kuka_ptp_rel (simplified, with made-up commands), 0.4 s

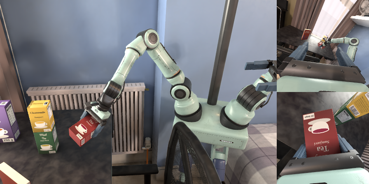R joints 87 10 56 112 106 -31 33, 302 -549 926, 26 -48 -84, -31 -86 40, 83. L joints -38 -26 -29 120 57 59 101, 261 88 1253, 29 -96 -7, -90 -29 33, 94. Torso joints 303. Camera 1016 -91 1530, -85 -26 -45, -29 96 1

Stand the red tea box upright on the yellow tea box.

R: PTP_REL {A1 2.47, A2 -2.10, A3 4.00, A4 -2.42, A5 2.40, A6 -4.58, A7 -18.55}
R: GRIP(81.4)
